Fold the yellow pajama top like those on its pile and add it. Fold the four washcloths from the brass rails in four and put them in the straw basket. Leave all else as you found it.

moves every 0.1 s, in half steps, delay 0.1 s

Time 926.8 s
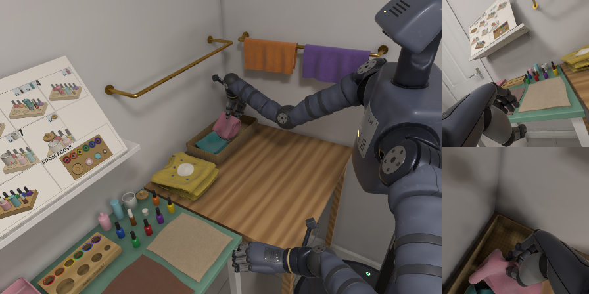C535 R497693581465593489559531575004t516532625i527549625m503552627r487547621l472549610e553658509 L504694381456584532586550488033t515478624i521429625m504429625r488428622l472426609e562629293

R494472487507498495500
R491472485507498495500
R491474485505498495500
R491474485505498495500
R491476485505498495500
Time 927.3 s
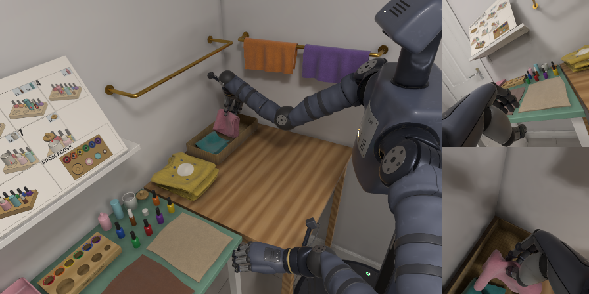C535 R495685578470595496558522578004t516532625i527549625m503552627r487547621l472549610e552657507 L504694381456584532586550488033t515478624i521429625m504429625r488428622l472426609e562629293

R491478483505498495500
R491478483506498497500
R491480485506498497500
R492484489506500497500
R495490493504500497500
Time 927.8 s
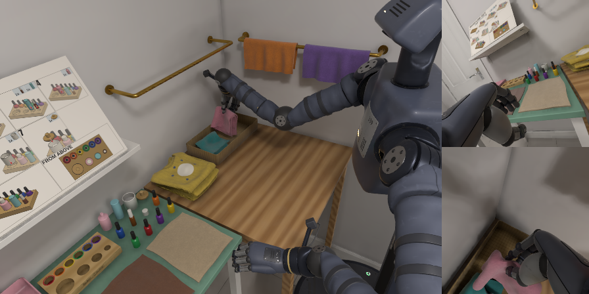C535 R493679574474597500558516580004t516532625i527549625m503552627r487547621l472549610e550656504 L504694381456584532586550488033t515478624i521429625m504429625r488428622l472426609e562629293

R497496494m502490495
R500498498
hold
hold
hold
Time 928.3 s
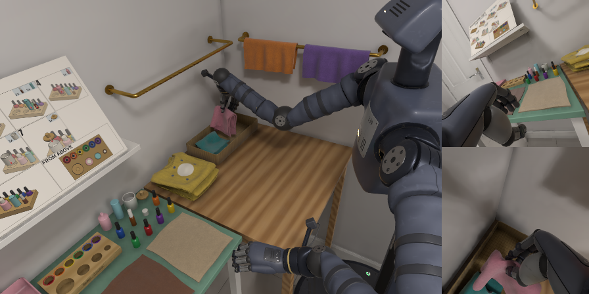C535 R492678573475597501558514580004t516532625i527549625m504552627r487547621l472549610e549655504 L504694381456584532586550488033t515478624i521429625m504429625r488428622l472426609e562629293

hold
hold
hold
hold
hold
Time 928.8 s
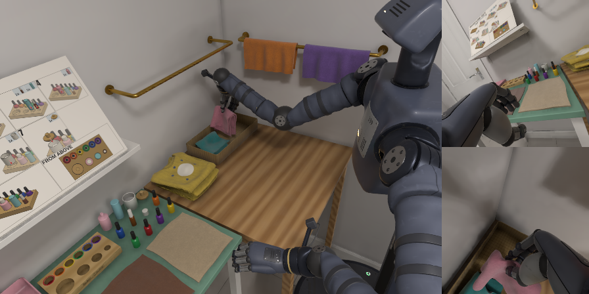C535 R492678573475597501558514580004t516532625i527549625m504552627r487547621l472549610e549655504 L504694381456584532586550488033t515478624i521429625m504429625r488428622l472426609e562629293

hold
hold
hold
hold
hold
